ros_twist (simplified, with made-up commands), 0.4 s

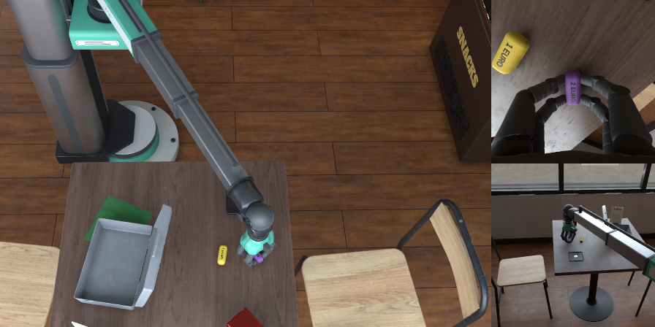R 535 -889 19, 1 -1 -100, 82 57 0, 17, tips 18 -16 146, 18 17 146, -18 17 146, -18 -17 145. Camera 419 -1543 1612, 5 52 -85, 100 -4 4

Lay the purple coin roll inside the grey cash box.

twist: {linear: {x: -0.021, y: 0.019, z: 0.035}, angular: {x: -0.35, y: -0.70, z: -0.07}}
gripper: {position: 0.003}
thumb: {thumb_x: 0.000, thumb_y: -0.003, thumb_z: 0.003}
index: {index_x: 0.000, index_y: 0.000, index_z: 0.000}
middle: {middle_x: 0.000, middle_y: 0.003, middle_z: 0.003}
ring: {ring_x: 0.000, ring_y: -0.003, ring_z: 0.001}
